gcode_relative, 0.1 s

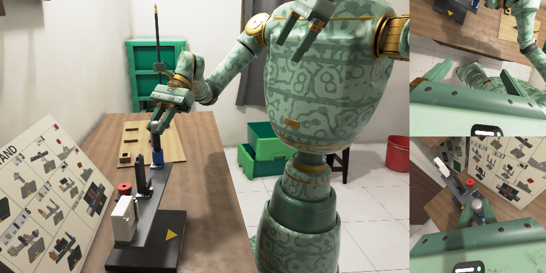R 606 -107 1032, 72 22 -65, 30 -95 0, 23. L 336 84 1230, 21 -38 -90, -55 -81 21, 110. Base. Camera 935 511 1302, -57 -72 -39, -78 63 0

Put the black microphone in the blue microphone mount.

T1 G91 G1 X-0.2 Y0.1 Z-2.0 A0.0 B0.0 C0.0 S0.1
